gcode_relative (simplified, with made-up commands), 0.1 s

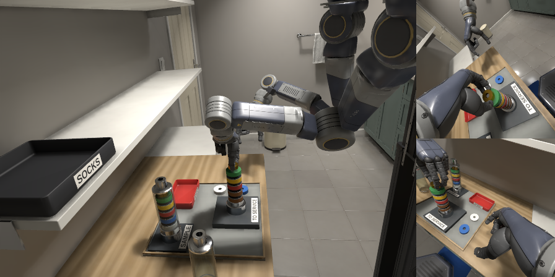R 375 -267 180, -9 41 -91, 98 21 0, 44, tips 15 7 125, 16 87 126, 6 44 74, -10 40 66, -21 39 60. L 425 -27 206, 0 0 -100, 0 100 0, 23, tips 15 -27 124, 25 -65 125, 6 -65 125, -10 -40 63, -21 -39 57. Base. Camera 346 735 632, 18 -90 -40, -98 -15 -10

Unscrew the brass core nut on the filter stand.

T1 G91 G1 X-0.4 Y0.2 Z0.2
T2 G91 G1 X0.0 Y0.0 Z0.0 A0.0 B0.1 C12.0 S7.9
T2 M100 (ring) 0.0 0.1 -1.3
T2 M100 (little) -0.4 -0.1 -1.3
